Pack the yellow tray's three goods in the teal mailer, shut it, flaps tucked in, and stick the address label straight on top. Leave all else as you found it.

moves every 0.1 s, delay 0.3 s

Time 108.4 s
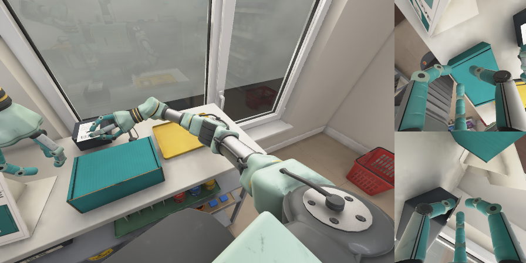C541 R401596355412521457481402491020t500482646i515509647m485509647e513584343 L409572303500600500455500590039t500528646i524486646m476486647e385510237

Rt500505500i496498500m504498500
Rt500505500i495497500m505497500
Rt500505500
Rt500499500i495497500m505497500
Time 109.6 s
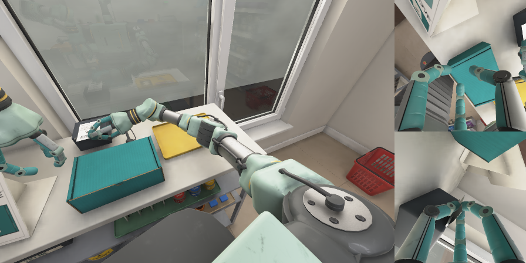C541 R399596354412521457481402491000t500490647i506504647m494504646e512584343 L409572303500600500455500590039t500528646i524486646m476486647e385510237

R501482499
R501478498
R501472498
R501467498
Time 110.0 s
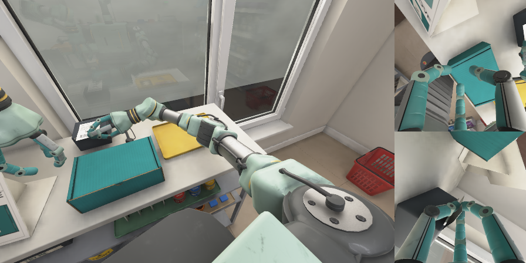C541 R399595354412521457481402491000t500491646i506504646m494504646e512583343 L409572303500600500455500590039t500528646i524486646m476486647e385510237

R501465499
R501466499
R501476498
R501486498
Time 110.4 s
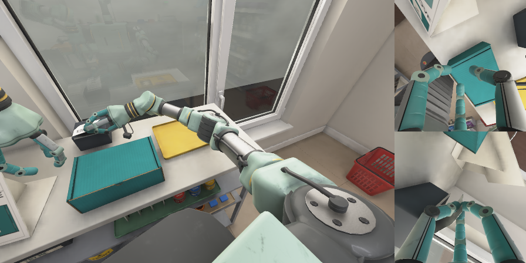C541 R399585354412521457481402491000t500492646i506504646m494503646e513577346 L409572303500600500455500590039t500528646i524486646m476486647e385510237

hold
hold
hold
R519496486495500500500
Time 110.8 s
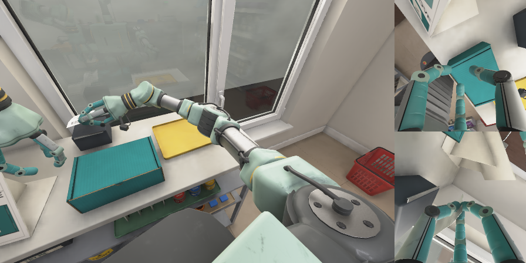C541 R399578354412521457481402491000t500492646i506504646m494503646e513574346 L409572303500600500455500590039t500528646i524486646m476486647e385510237

R539494472489501499500
R556493461485502498500
R561491458483502498500
R558491458483501499500
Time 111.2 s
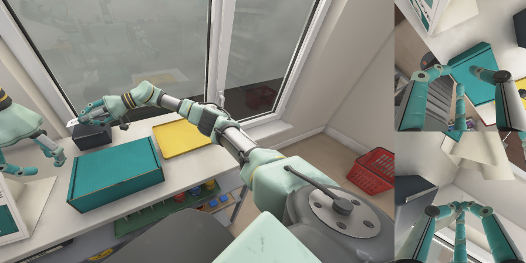C541 R402578352412520457481402493000t500492646i506504646m494503646e520576348 L409572303500600500455500590039t500528646i524486646m476486647e386510237

R555492460483500499500
R551493462484500499500
R550493463485501498500
R549493464486501498500e549507490
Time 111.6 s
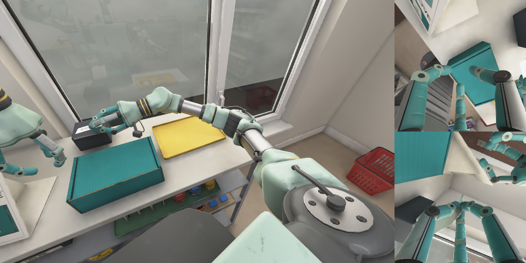C541 R421575339411514456479403512000t500492646i506504646m494503646e543581350 L409572303500600500455500590039t500528646i524486646m476486647e385511237

R547494465487501499500e546504489
R536499473490500499500e535508489
R524506481493500500500e523508491
R511513489e510512493
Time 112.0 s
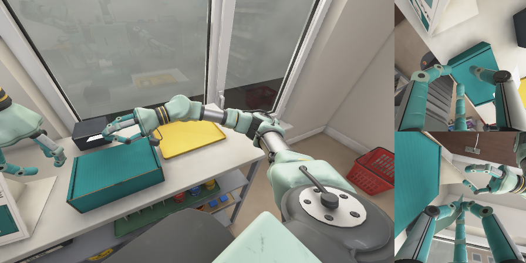C541 R438573328411508456477407529000t500492646i506504646m494503646e561582347 L409572304500600500455500590039t500528646i524486646m476486647e385511237

R505516494e504513494
R502516496
R502515495500499500500
R502513494
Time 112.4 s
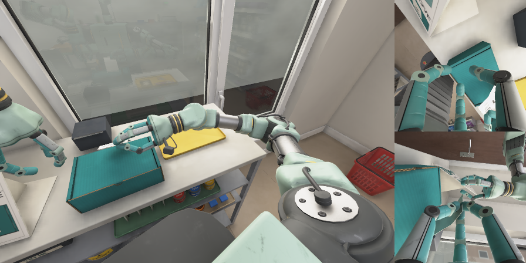C541 R446575322411505456477410537000t500492646i506504646m494503646e568584344 L408572304500600500455500590039t500528646i524486646m476486647e385511237

R502512493
hold
R501503496
hold
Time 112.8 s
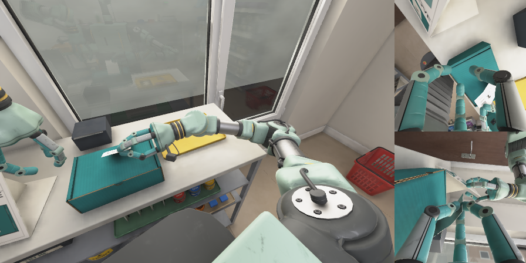C541 R447581321411505455476410537000t500492646i506504646m494503646e569588343 L409572304500600500455500590039t500528646i524486646m476486647e385511237

R500499498
hold
hold
hold
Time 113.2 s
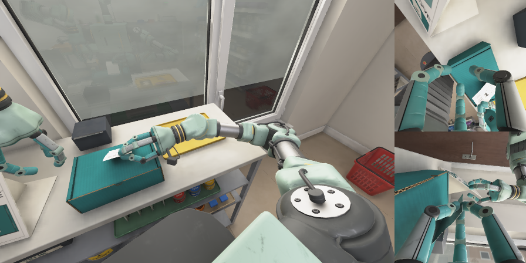C541 R447582320411505455476410537000t500492646i506504646m494503646e569588343 L409572304500600500455500590039t500528646i524486646m476486647e385511237

L512503516501493500500
L523507533502485500500
L534511547503479500500
L537513551503477501500
L537513552504477501500
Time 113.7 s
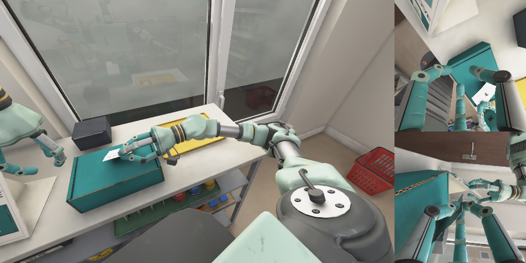C541 R447582320411505455476410536000t500492646i506504646m494503646e569588343 L410573306500600501452499588039t500528646i524486646m476486647e387511242

L537513551504478501500
L535514549504478500500
L533516544504479500500
L524522530503485500500
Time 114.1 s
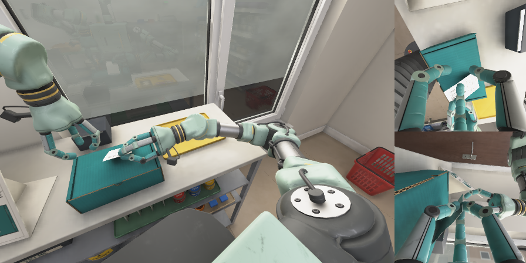C541 R447583320411505455476410537000t500492646i506504646m494503646e569588342 L421577323498600503431496573039t500528646i524486646m476486647e398515257

L514527514
R499499499 L505527502
R498499499 L501522498
R498499501 L500516497
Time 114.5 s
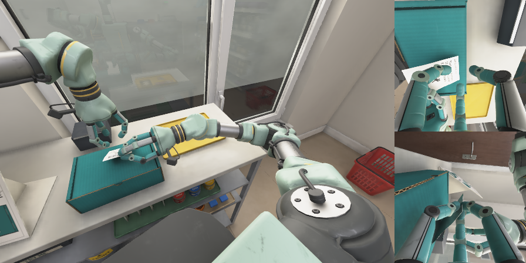C541 R447582320411505455476410537000t500492646i506504646m494503646e568588342 L431584338497600506417494556039t500528646i524486646m476486647e408521268

L500511498
R499498502 L500508498
L500505498
hold
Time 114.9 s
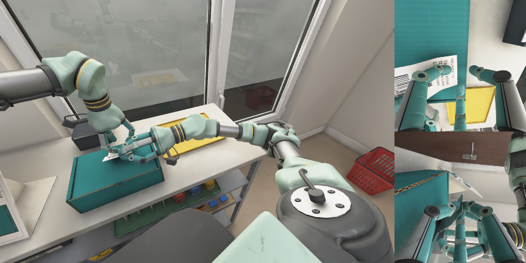C541 R447583320411505455476410537000t500492646i506504646m494503646e568588343 L432591338497600507417494555039t500528646i524486646m476486647e407525269

Li502500501
hold
Li503500502
L500502499i504499502
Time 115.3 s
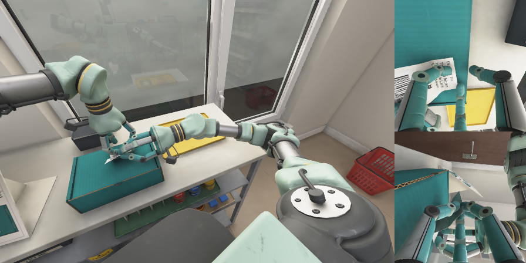C541 R446583321411505455476410537000t500492646i506505646m494503646e568588343 L432592338497600506417494555039t500528646i522486645m476486647e406526269

hold
L499499499i505499502
L499493499i505499503
L491488496
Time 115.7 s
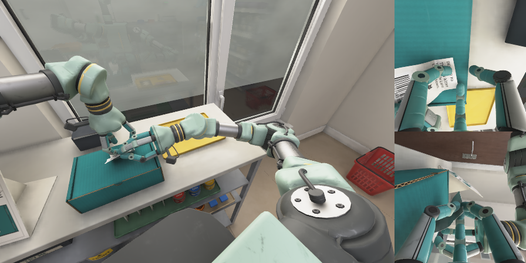C541 R446583321411505455476410537000t500491646i506505646m494503646e568588343 L432592338497600506417494555039t500528646i522486645m476486647e406526269

L479486491
L467489485i499500499
L458497480
L461505480i498501498
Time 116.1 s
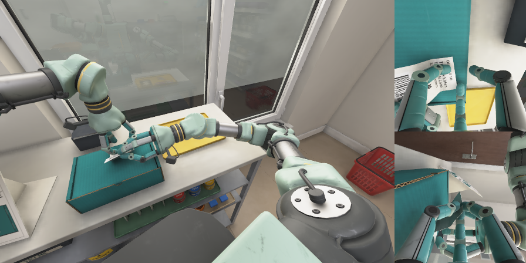C541 R446582321411505455476410537000t500492646i506504646m494503646e568588342 L431591337497600506417494555041t500528646i527485648m476486647e405524268

L471510485
L484511491i499500500
L493508496
L498504497
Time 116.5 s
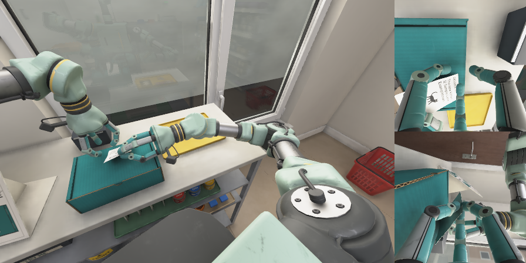C541 R446582321411505455476410536000t500492646i506504646m494503646e568588343 L419590332497600507417494555040t500528646i525486647m476486647e397524261

hold
R500497499
R499497499
R499496499
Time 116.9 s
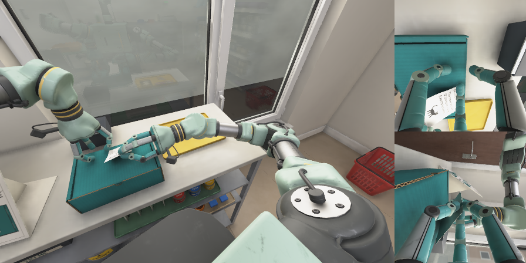C541 R446582321411505455476410537000t500492646i506504646m494503646e568588343 L416592331497600507417494555040t500528646i524486646m476486647e395525260

R500496498
Li502500501
hold
hold
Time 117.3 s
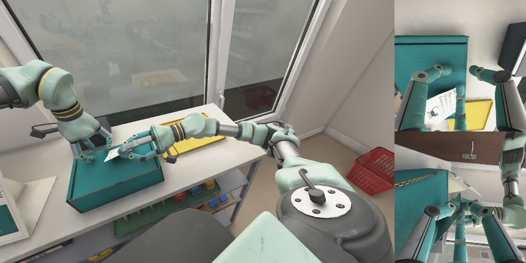C541 R446582321411505455476410537000t500492646i506504646m494503646e568588343 L416593331497600507417494555039t500528646i523486646m476486647e395525260

hold
Li503500501
R499499499
hold
R498499499
hold
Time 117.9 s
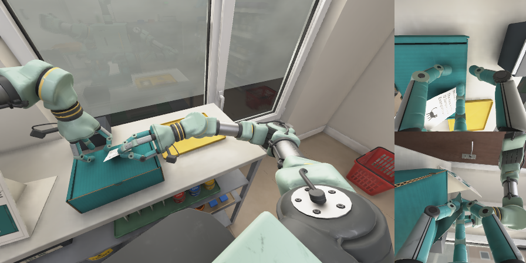C541 R446581321411505455476410537000t500492646i506504646m494503646e568588343 L416593331497600506417494555039t500528646i523486646m476486647e395525260

Li503499502
hold
Li504499502
hold
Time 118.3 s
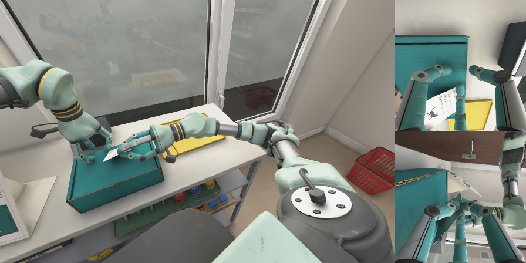C541 R446581321411505455476410537000t500492646i506504646m494503646e568588343 L416592331497600506417494555039t500528646i523486646m476486647e395525260

R500499498499501499500 L500497499
R500498498496501499500 L499490500
R500498497492502498500 L505481504
R500499497487503498500 L517473510i501500500
R500501496484504497500 L533475515i498500499
R500502496482505497500 L547485518
R500502497484504497500 L549497518
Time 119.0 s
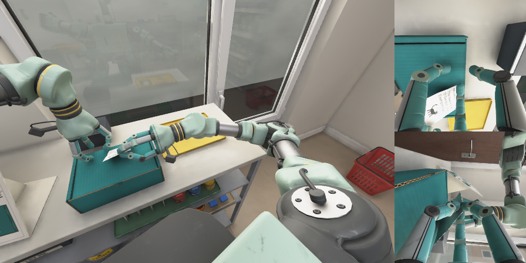C541 R446581321410504456476413542000t500492646i506504646m494503646e569588343 L416589331497600506417494555042t500528646i527485648m476486647e398523261

R500502497486503497500 L543505515
R499501498491502498500 L529509509
L515510503
R499499498 L506510499
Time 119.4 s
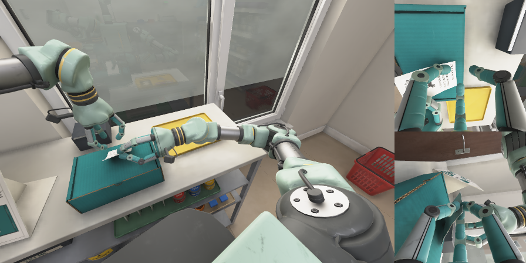C541 R446582320409499459475422557000t500492646i506504646m494503646e569589342 L428585337497600506417494555041t500528646i525485647m476486647e406521267

L501509498
R500499499 L500507498
R499499500 L500505498
R499499501 L500503498
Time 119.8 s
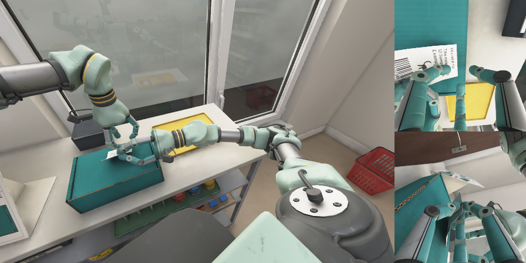C541 R446583320408498461475427564000t500492646i506504646m494503646e570590341 L436589340497600506417494555040t500528646i525485647m476486647e410524271

L500502498
R499498500 L499501498
hold
hold
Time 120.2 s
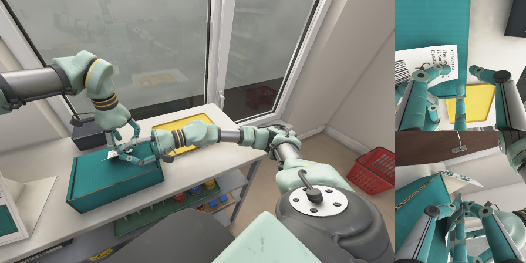C541 R446583320408498461475427564000t500492646i506504646m494503646e570590341 L436590340497600507417494555040t500528646i525485647m476486647e410525271

hold
hold
hold
hold
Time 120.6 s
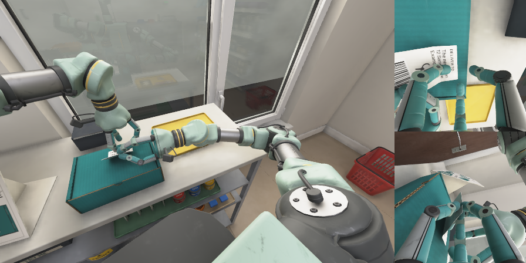C541 R445583321408498461475427564000t500492646i506504646m494503646e569590341 L436591340497600507417494555040t500528646i525485647m476486647e410525271

L499499498
hold
hold
R499499500 L500500498
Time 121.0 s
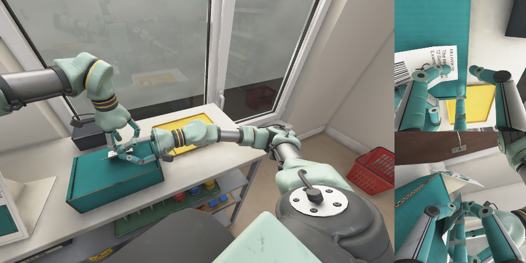C541 R445583321408498461475427564000t500492646i506504646m494503646e569590341 L436591340497600507417494555040t500528646i525485647m476486647e410525271

R499499501 L500502498
L500503498
R499498500 L500503499
L500503499i499501500
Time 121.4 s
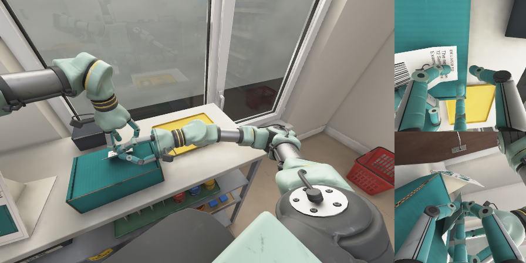C541 R445583321408498461475427564000t500492646i506504646m494503646e569590341 L436591340497600507417494555040t500528646i525485647m476486647e409525271

L500504499
hold
hold
hold
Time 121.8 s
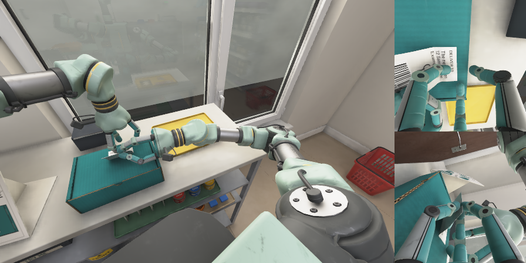C541 R445583322408498461475427564000t500492646i506504646m494503646e569590341 L436592340497600506417494555040t500528646i525485647m476486647e409526271

Rt500506497i492495495m508496495
Rt500502499i497498498m503499498
Rt500499500i501500500m499500500
Rt500498500i502501500m498501500
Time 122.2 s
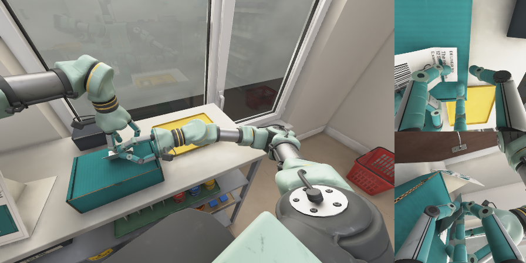C541 R445583322408498461475427564000t500492646i505504646m494503646e569590341 L436592340497600506417494555040t500528646i524486646m476486647e410526271

Rt500497500i503502500m497502500
Rt500496500i504502500m497502500
Rt500487500i511506500m490507500
Rt500485499i511506500m489507500 Li500501501
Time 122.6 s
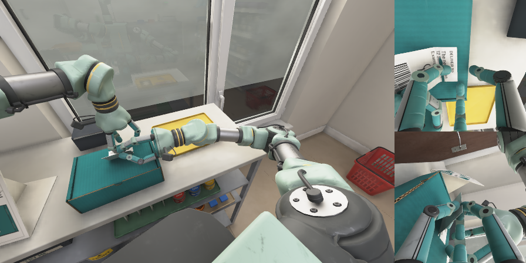C541 R445583322408498461475427564003t500489647i507505646m492504646e569590341 L436592340497600506417494555040t500528646i524486646m476486647e410526271

Rt500485499
Rt500490499i505502500
Rt500495500
hold
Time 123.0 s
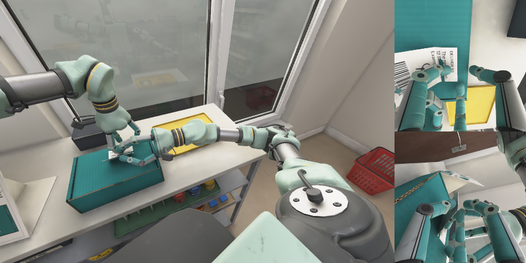C541 R445583322408498461475427564025t500477646i516510646m483510646e569590342 L436592340497600506417494555040t500528646i524486646m476486647e409526272

Rt500500501
Rt500502501
Rt500503501
Rt500503501
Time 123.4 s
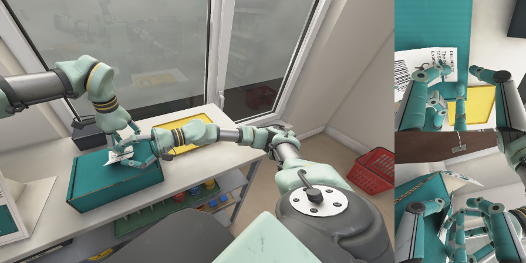C541 R445583322408498461475427564034t500470645i519511646m480511646e569590342 L436592340497600506417494555040t500528646i524486646m476486647e409526272

R500499498t500503501
R503499495t500503500
R508499492t500503500 Li500501502
R514499488
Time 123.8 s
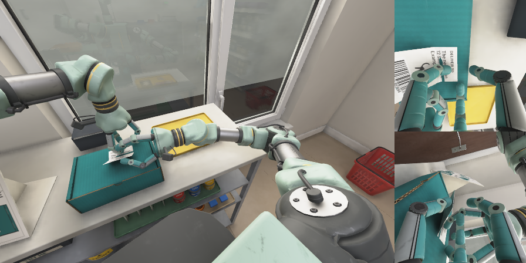C541 R445583322408498461475427564032t500473646i519511646m480512646e569590342 L436592340497600506417494555040t500528646i524486646m476486647e409526272

R517500486
R519501485
R519501487
R520501493499500502500
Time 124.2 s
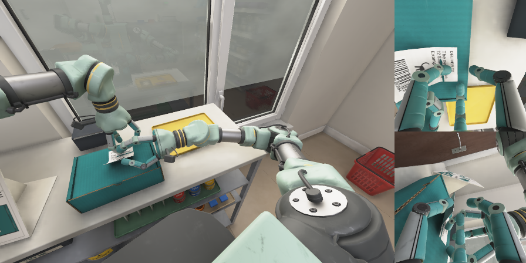C541 R447583320408498461475427564030t500477647i519511646m480512646e571590341 L436592340497600506417494555040t500528646i524486647m476486647e410526272

R520498498498500504500
R523495503498500505500
R526491507498500505500 Li501500500
R529486510498500505500e524508481
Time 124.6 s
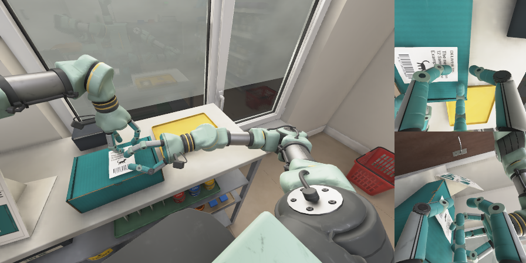C541 R455583316408497461476427564030t500477647i519511646m480512646e580591337 L436592340497600506417494555039t500528646i524486647m476486647e410526272

R533482513497500506500e525504481
R536478515497500506500e526499481
R537477515497500506500
R527482511
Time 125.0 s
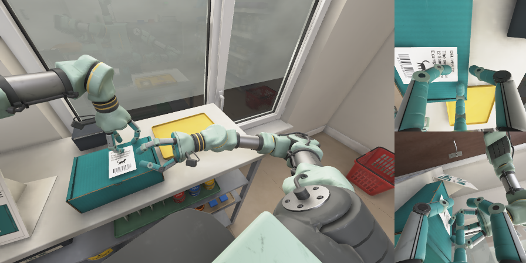C541 R464580319408491462480428566030t500477647i519511646m480512646e588593331 L436592340497600506417494555040t500528646i524486646m476486647e409526272

L499502499
hold
R500498499
hold
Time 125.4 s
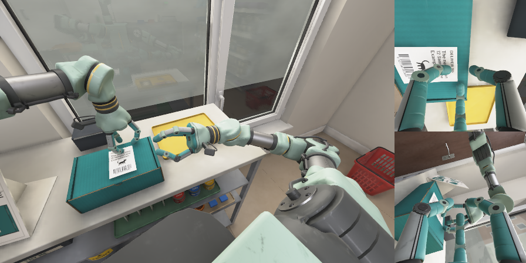C541 R474574324409485462484429568030t500477647i519511646m480512646e595591326 L435593340497600506417494555040t500528646i524486646m476486647e409526272

hold
L499497499i501500502
L499492498
L498489493499500499500
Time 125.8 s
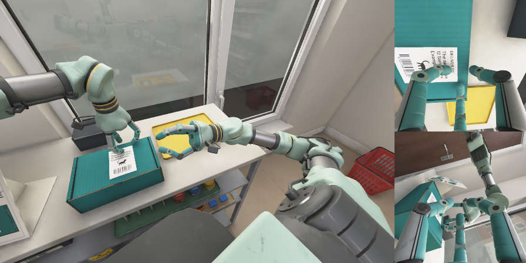C541 R475573324409484462484429568030t500477647i519511646m480512646e595591326 L435593340497600506417494555040t500528646i524486646m476486647e409526272

L498489486497500498500
R500498498 L499495480496500498500i500500499
L500503479
L500508484i499500499
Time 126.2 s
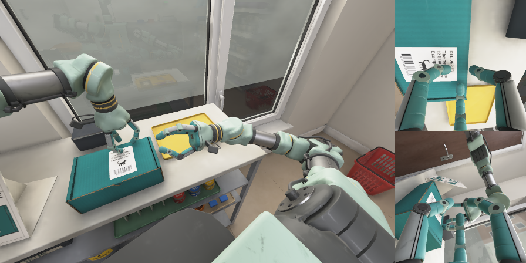C541 R475573324409484462484429569030t500477647i519511646m480512646e596591326 L435591339497600505417495555040t500528646i525486648m476486647e408524270

L500510491
L501508496
hold
hold
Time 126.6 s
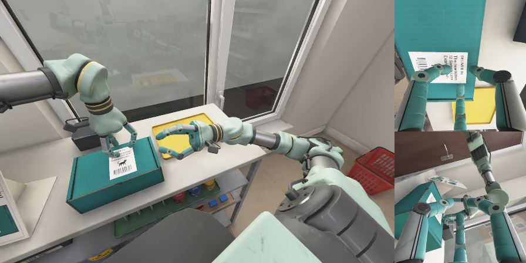C541 R475573324409484462484429568030t500477647i519511646m480512646e596591326 L435592333499600503417498555040t500528646i524486647m476486647e405525268

L500501499m500499500
L499496499
L500491498i500499500
L503489493
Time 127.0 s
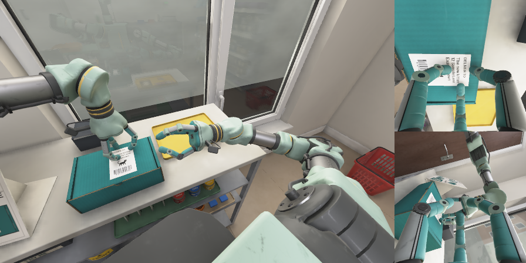C541 R475573324409484462484429568030t500477647i519511646m480512646e595591326 L435593333499600502417498555039t500528646i524487646m476487646e405525268

L506489486
L508496481
L508502480
L506508485
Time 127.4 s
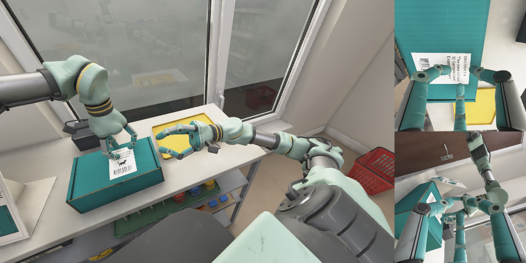C541 R475573324409484462484429569030t500477647i519511646m480512646e596591326 L436591332499600502417498555040t500528646i524486647m476486646e405524268

L503510491
L501508496
hold
hold
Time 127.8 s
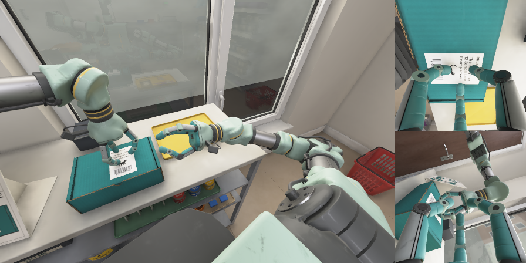C541 R475573324409484462484429568030t500477647i519511646m480512646e596591326 L438593326499600503417498555040t500528646i524486647m476486646e402523265

L500500499
L500496499
L501491498t500500501
L503488493
L506489486
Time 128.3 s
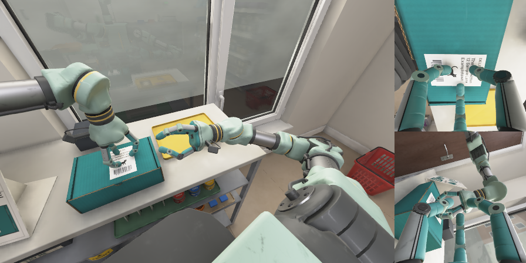C541 R475573324409484462484429568030t500477647i519511646m480512646e595591326 L438593326499600502417498555040t500528646i524486646m476486646e402524266

L508496481
L508503480t500500499
L506509485
L503511491
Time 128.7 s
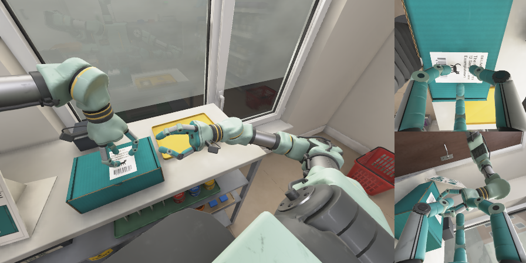C541 R475573324409484462484429568030t500477647i519511646m480512646e596591326 L440590324499600502417498555040t500528647i524486646m476486646e402522264

L501508496
hold
hold
Rt500496500i504502500m496502500 L499489498t500505500i505498500m495497500
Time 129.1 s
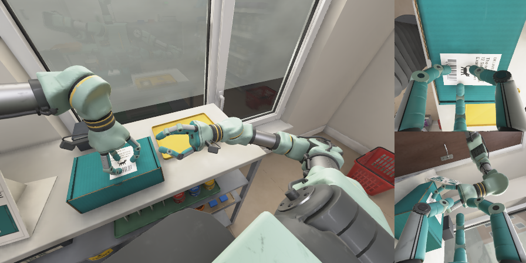C541 R475573324409484462484429568030t500477647i519511646m480512646e596591326 L442594320499600502417498555040t500528646i524486646m476486646e400523263

Rt500487500i512507500m489506500 L498478496t500516500i514492500m486492500
Rt500479500i518510500m482510500 L492468488500503500500t500519500i518490500m483490500
Rt500481500i517510500m484510500 L485466477500506500500t500513500i512493500m488493500
Rm489507500 L477467467499509500500
L471469460499511500500
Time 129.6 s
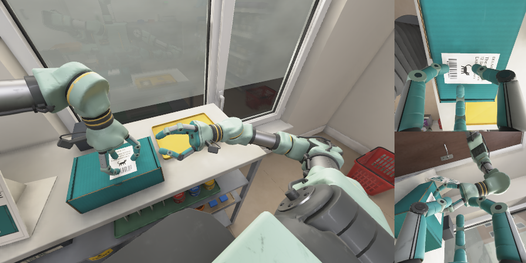C541 R475573324409484462484429569051t500466647i528517646m471516647e596591326 L441589319499600502417498556064t500541646i534480647m466480646e400520261

L469470457499512499500
L469470456498512499500
L469470456498512499500
L471472458498511500500
